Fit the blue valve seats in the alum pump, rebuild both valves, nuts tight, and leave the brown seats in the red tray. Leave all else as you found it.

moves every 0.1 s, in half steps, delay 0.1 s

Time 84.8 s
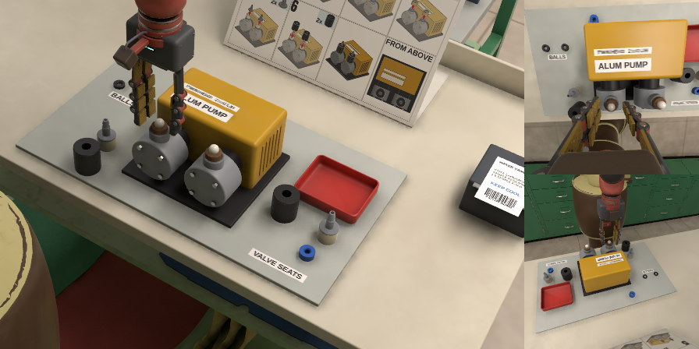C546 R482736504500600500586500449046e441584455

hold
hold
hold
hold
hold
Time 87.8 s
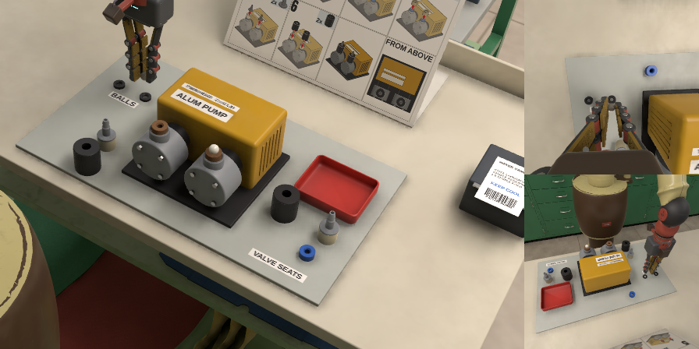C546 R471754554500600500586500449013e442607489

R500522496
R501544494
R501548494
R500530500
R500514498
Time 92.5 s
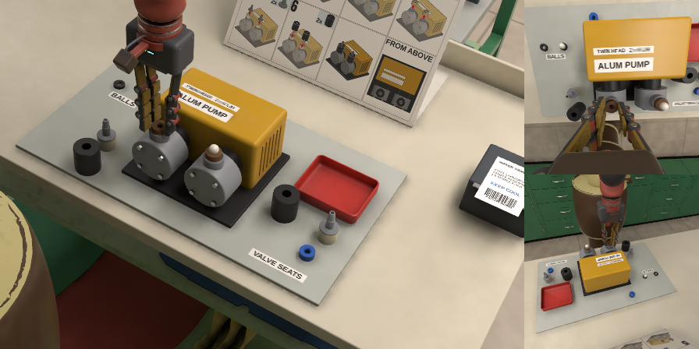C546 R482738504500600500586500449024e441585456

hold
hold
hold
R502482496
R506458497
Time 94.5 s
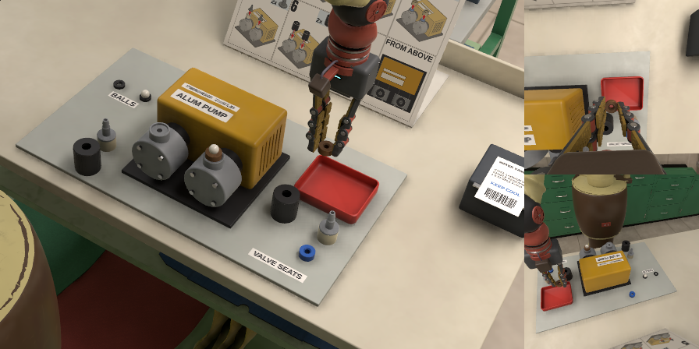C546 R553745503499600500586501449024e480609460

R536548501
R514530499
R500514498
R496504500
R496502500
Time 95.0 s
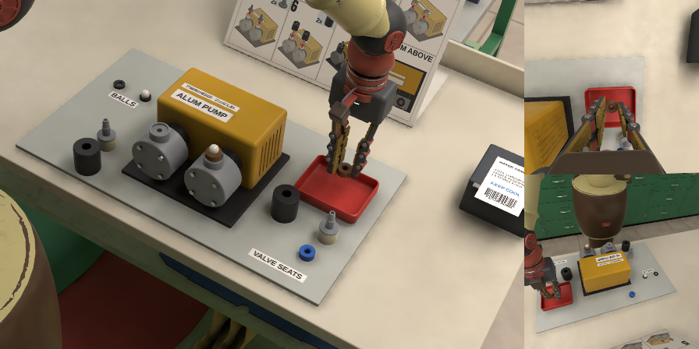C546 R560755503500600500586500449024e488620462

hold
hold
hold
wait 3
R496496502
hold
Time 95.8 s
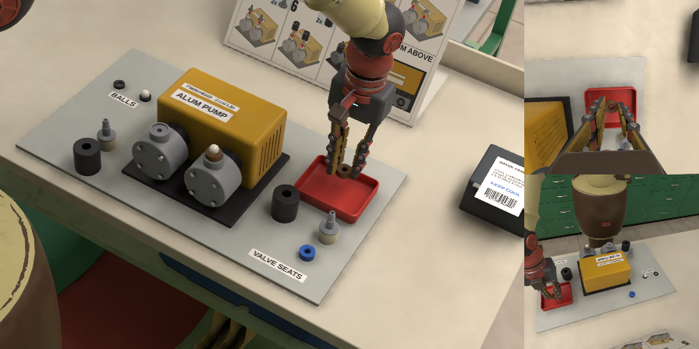C546 R560755504500600500586500449024e489620462

R496494502
hold
hold
R498520500
R498540502
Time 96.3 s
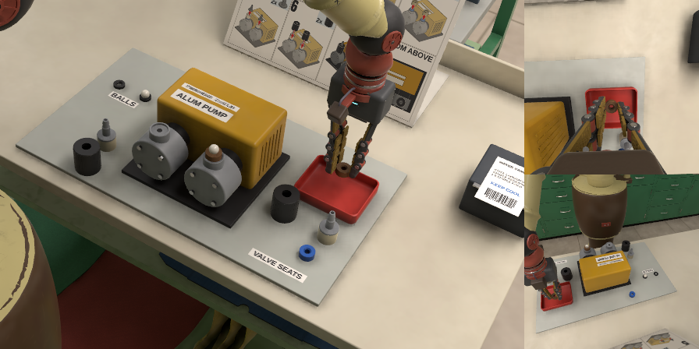C546 R560755504500600500586500449024e488620462

R498542502
R500524502
R496510500
R496502500
hold
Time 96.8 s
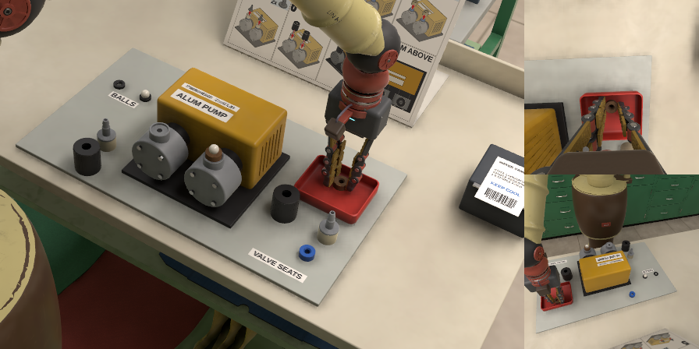C546 R560764504500600500586500449024e491626464

hold
R496498498500500500514
hold
hold
hold
hold
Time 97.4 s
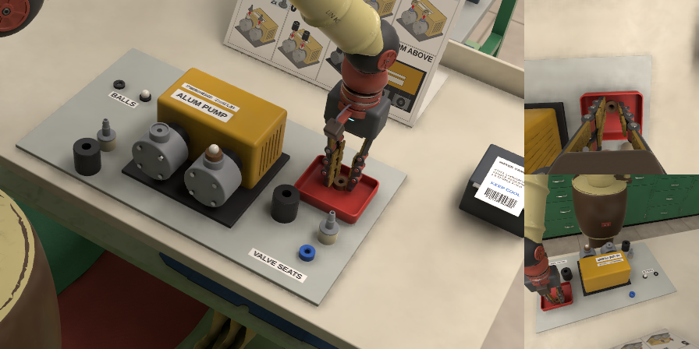C546 R560764504500600500586500449028e491626464

R498496500
hold
hold
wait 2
R498468498
R495440494
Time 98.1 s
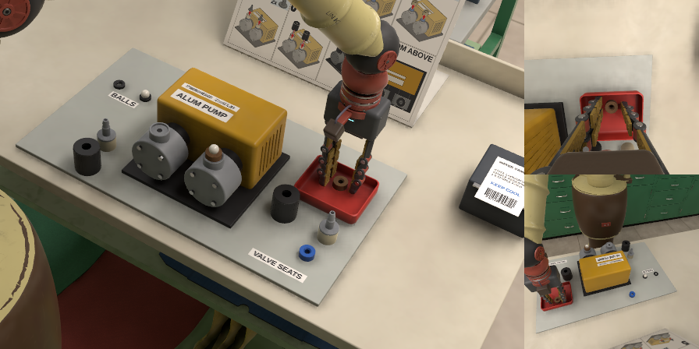C546 R560763504500600500586500449038e490625464

R485430467
R469442435
R463454415
R458462408
R456478402
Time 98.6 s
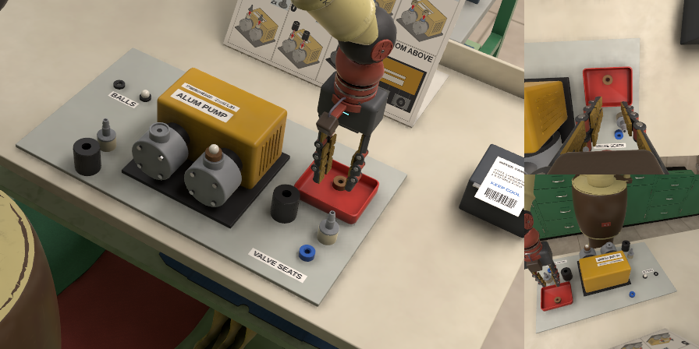C546 R553748487501600501586500449038e483608453

R454492400
R458502410
R466512429
R480536458
R490554481
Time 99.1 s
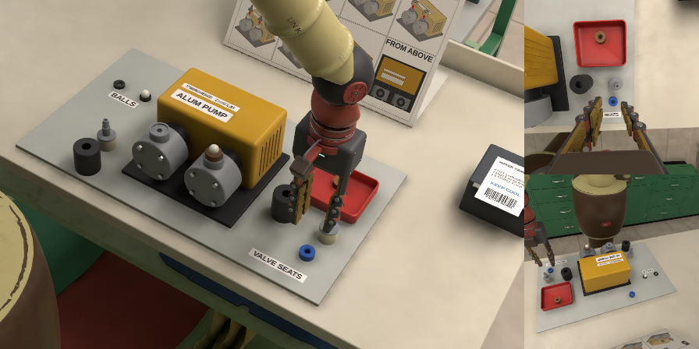C546 R544752467500600501586500449038e480603443

R496548496
R496530498
R496512498
R494504497
hold
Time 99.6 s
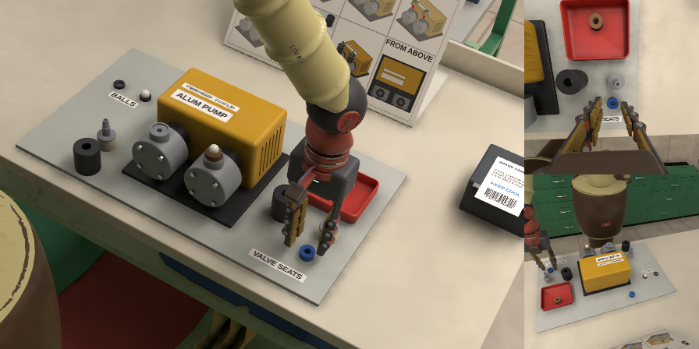C546 R544760466500600500586500449038e483608444

hold
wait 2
R500510498
R502522496
R500520498
R500508500
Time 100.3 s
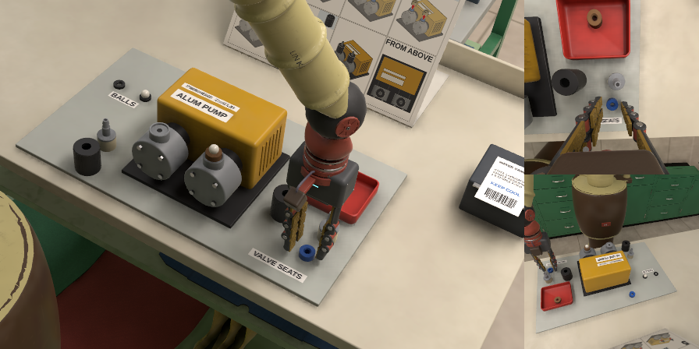C546 R544764466500600500586500449038e485611444

R496502500
hold
hold
hold
R498498500500500500477
hold
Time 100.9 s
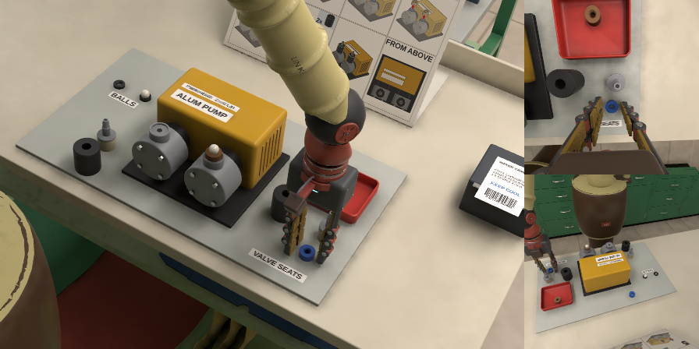C546 R544765466500600500586500449038e485611444

R498496500
hold
hold
hold
hold
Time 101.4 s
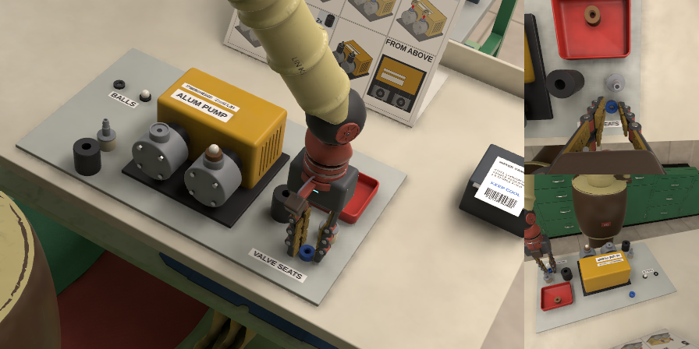C546 R544765466500600500586500449025e485611444

hold
hold
hold
R496492500
R490468503
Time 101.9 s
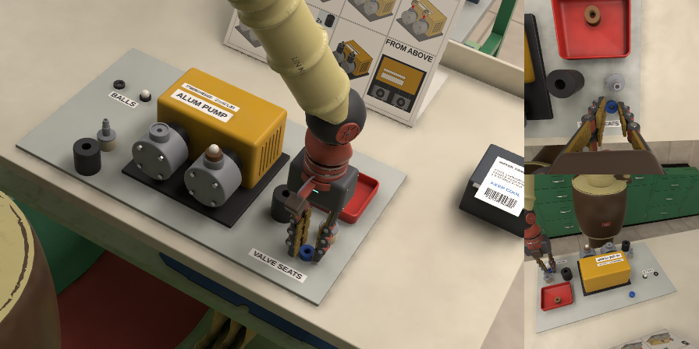C546 R544765466500600500586500449024e485611444

R481440510
R464416521
R447406530
R439406535
R436410539
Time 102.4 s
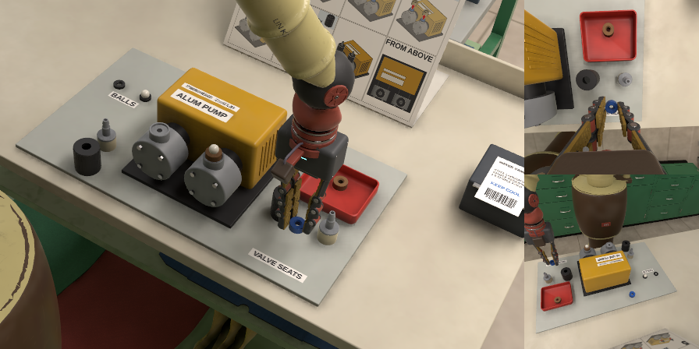C546 R537749470501600500586499449024e475599444

R432424542
R430438544
R417452549
R409460554
R403476558
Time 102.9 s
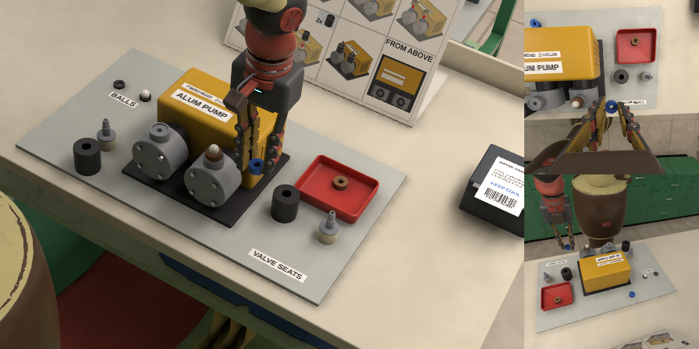C546 R516730483501600500586499449024e452584445

R401490560
R400500562
R403502560
R411508553
R426514544
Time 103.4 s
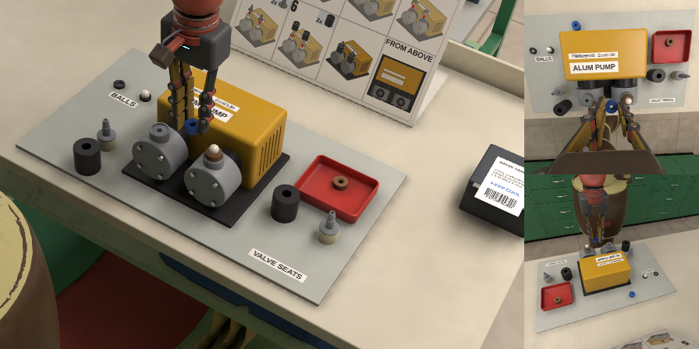C546 R493729498501600499586499449024e442582449

R452522526
R479524510
R496518500
R502510498
R500502498
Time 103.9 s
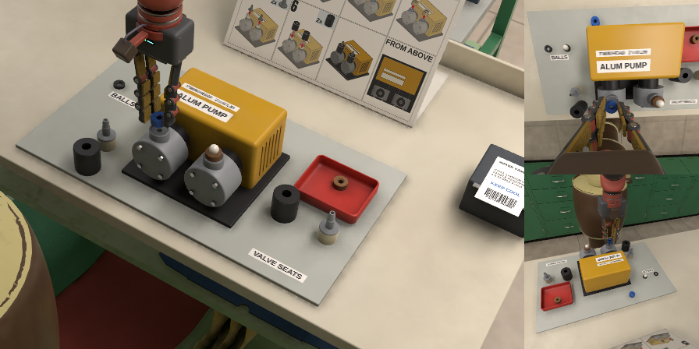C546 R482734505500600500586500449024e440584454

hold
hold
hold
hold
hold
R502498496
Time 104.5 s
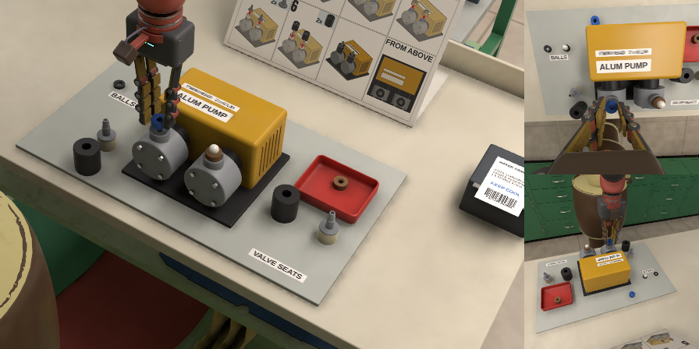C546 R482734505500600500586500449024e440584454

R504498496
hold
hold
hold
R498508498
R498516496
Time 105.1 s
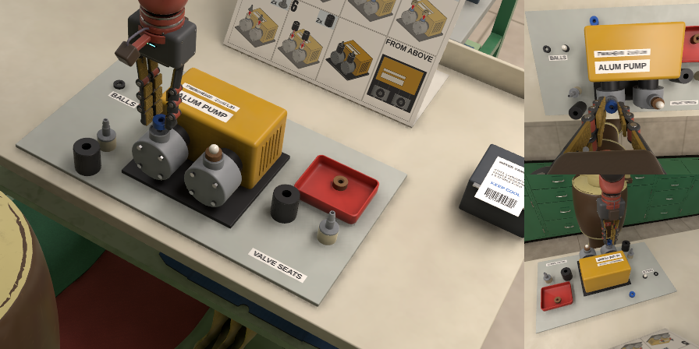C546 R483735504500600500586500449024e440584454

R498514496
R500506498
hold
hold
R500500498500500500514
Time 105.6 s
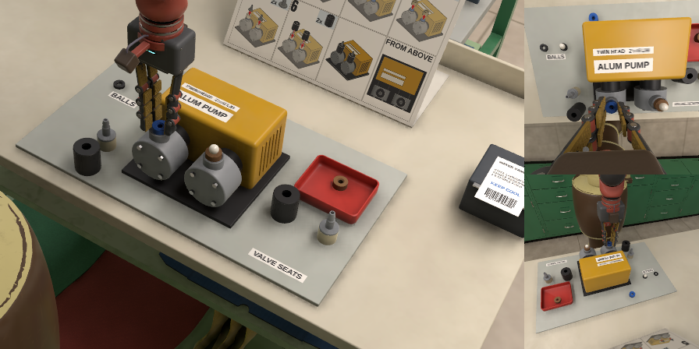C546 R482738504500600500586500449024e442585456

hold
hold
hold
hold
hold
hold
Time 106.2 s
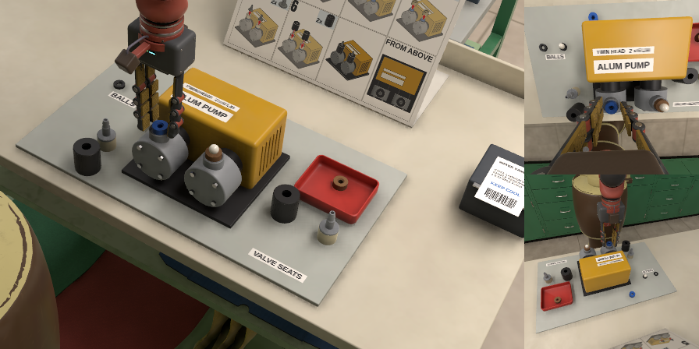C546 R483738504500600500586500449038e442585456

hold
R503470494
R513448489
R540446473
R568464456
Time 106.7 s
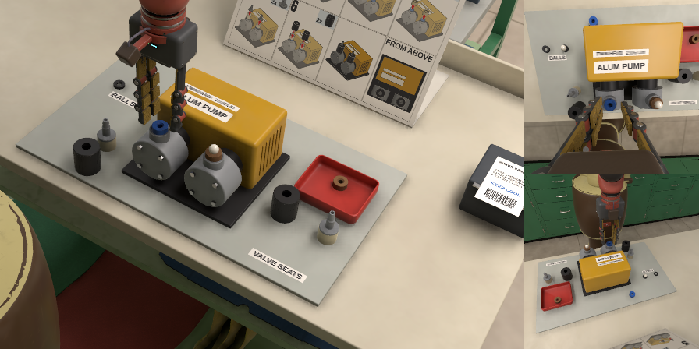C546 R484733504500600500586500449038e440583453

R585476447
R585488449
R564512461
R536536475
R513540487
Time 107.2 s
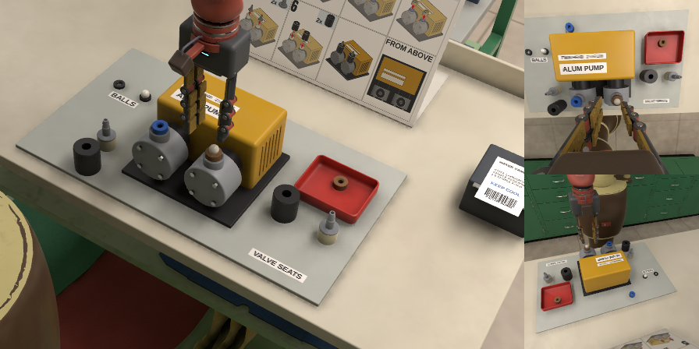C546 R503728492499600501586501449038e447583447

R500528496
R496514498
R498506498
hold
hold
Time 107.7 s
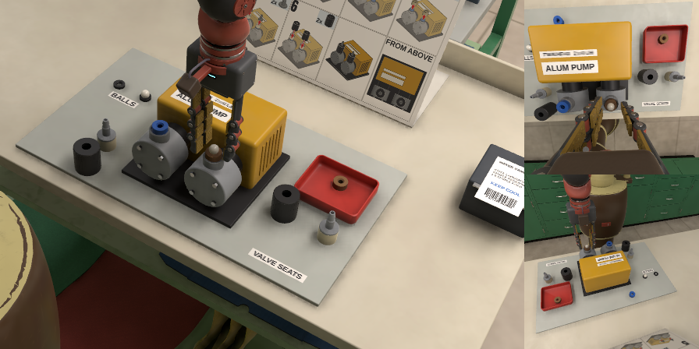C546 R505736491500600500586500449038e452586450

hold
hold
hold
R496496500
hold
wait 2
